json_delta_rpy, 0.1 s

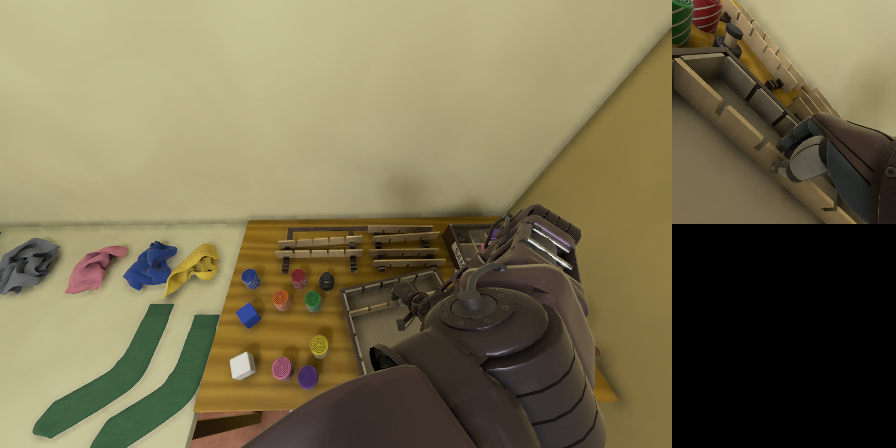R 233 -344 866, 1 -1 -100, 97 -26 1, 1, tips 12 31 105, 20 46 105, 4 45 105, -9 36 47, -18 35 42. Base. Camera 114 -42 1587, 54 -32 -78, -52 -85 0

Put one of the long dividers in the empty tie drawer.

{"arm": {"grip": 0.04, "thumb": {"thumb_x": -0.8, "thumb_y": -2.2, "thumb_z": 0.1}, "index": {"index_x": -0.1, "index_y": 2.1, "index_z": -1.0}, "middle": {"middle_x": 0.0, "middle_y": 3.1, "middle_z": 0.0}}}
